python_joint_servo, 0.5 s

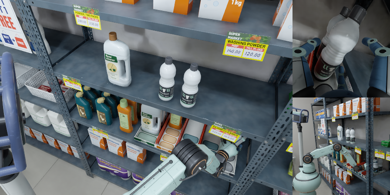R joints 30 62 84 -11 -61 98, 708 -374 121, 94 -35 0, -35 -94 0, 115, tips 0 -65 146, 57 33 147, -57 33 147. Torso joints 313. Base. Camera -122 -197 1071, 66 29 -69, 40 -91 0
arm.servo_j([0.526, 1.077, 1.471, -0.195, -1.069, 1.712])
arm.gripper.move(0.115)
arm.move_thumb(0.000, -0.065, 0.146)
arm.move_index(0.057, 0.033, 0.147)
arm.move_middle(-0.057, 0.033, 0.147)
torso.move(0.313)
base.move(0.000, 0.000, 0.000)

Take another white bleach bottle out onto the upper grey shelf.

arm.servo_j([0.523, 1.097, 1.414, -0.195, -1.031, 1.717])
arm.gripper.move(0.108)
arm.move_thumb(0.000, -0.055, 0.147)
arm.move_index(0.049, 0.028, 0.147)
arm.move_middle(-0.048, 0.028, 0.147)
